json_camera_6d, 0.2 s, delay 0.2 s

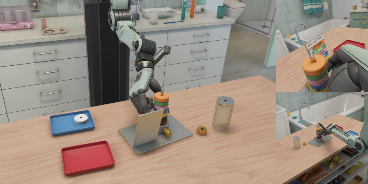R 71 71 943, 50 87 -4, -66 35 -67, 31, tips 19 21 149, 20 90 150, 7 52 90, -14 48 80. Camera 1438, 3 -88 -48
{"arm": {"position": [0.071, 0.071, 0.943], "rotation": [0.566, -0.360, -0.741, -0.657, 0.346, -0.670], "gripper": 0.031, "thumb": [0.019, 0.021, 0.149], "index": [0.020, 0.090, 0.150], "middle": [0.007, 0.052, 0.090], "ring": [-0.014, 0.048, 0.080]}}

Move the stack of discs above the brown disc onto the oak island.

{"arm": {"position": [0.071, 0.071, 0.943], "rotation": [0.566, -0.360, -0.741, -0.657, 0.346, -0.670], "gripper": 0.025, "thumb": [0.019, 0.025, 0.149], "index": [0.020, 0.082, 0.150], "middle": [0.007, 0.052, 0.090], "ring": [-0.014, 0.049, 0.080]}}
